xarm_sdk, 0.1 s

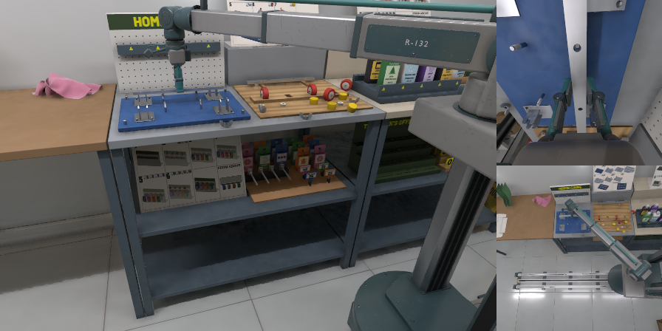R 683 -668 874, 0 0 -100, 4 -100 0, 23. Base. Camera 744 518 1202, -23 -84 -49, -97 25 1
arm.set_servo_cartesian([683.3, -668.2, 873.8, -179.8, 0.1, 2.2])
arm.set_gripper_position(207)
base.move(0.0, 0.0, 0.0)

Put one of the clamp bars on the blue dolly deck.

arm.set_servo_cartesian([683.3, -668.2, 867.8, -179.8, 0.1, 2.2])
arm.set_gripper_position(4)
